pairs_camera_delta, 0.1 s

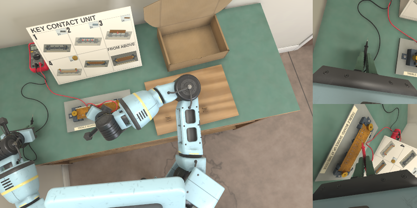R -256 23 956, -44 -28 85, -73 -44 -52, 8. L -556 105 984, -11 -26 96, 98 -18 6, 8. Base. Camera 1049, 1 -24 -97

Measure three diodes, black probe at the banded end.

R: position x=+0 y=+0 z=+0 grip=-8 | L: position x=+3 y=-1 z=-16 rotation rx=+0.5 ry=-0.2 rz=+3.2 grip=-8 | base forward=+0 left=+0 turn_left=+0.0
